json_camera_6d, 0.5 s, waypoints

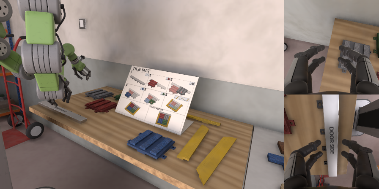R -462 40 1026, -6 95 31, -56 22 -80, 54, tips 18 -35 147, 18 35 147, -18 35 147, -18 -35 147. L -428 -134 1372, 21 62 76, 91 15 -38, 36, tips 19 26 147, 18 -26 146, -18 -25 146, -18 26 146. Base. Camera 1227, 6 -95 -31
{"right": {"position": [-0.462, 0.040, 1.026], "rotation": [0.828, 0.218, -0.516, -0.557, 0.223, -0.800], "gripper": 0.054, "thumb": [0.018, -0.035, 0.147], "index": [0.018, 0.035, 0.147], "middle": [-0.018, 0.035, 0.147], "ring": [-0.018, -0.035, 0.147]}, "left": {"position": [-0.428, -0.134, 1.372], "rotation": [0.345, -0.772, 0.534, 0.914, 0.147, -0.378], "gripper": 0.036, "thumb": [0.019, 0.026, 0.147], "index": [0.018, -0.026, 0.146], "middle": [-0.018, -0.025, 0.146], "ring": [-0.018, 0.026, 0.146]}, "base": [0.000, 0.000, 0.000]}

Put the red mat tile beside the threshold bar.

{"right": {"position": [-0.460, 0.035, 1.025], "rotation": [0.828, 0.217, -0.517, -0.557, 0.221, -0.801], "gripper": 0.053, "thumb": [0.018, -0.033, 0.147], "index": [0.018, 0.033, 0.147], "middle": [-0.018, 0.033, 0.147], "ring": [-0.018, -0.032, 0.147]}, "left": {"position": [-0.428, -0.134, 1.372], "rotation": [0.346, -0.772, 0.534, 0.914, 0.148, -0.378], "gripper": 0.036, "thumb": [0.018, 0.025, 0.147], "index": [0.018, -0.026, 0.146], "middle": [-0.018, -0.026, 0.146], "ring": [-0.018, 0.027, 0.147]}, "base": [0.000, 0.000, 0.000]}
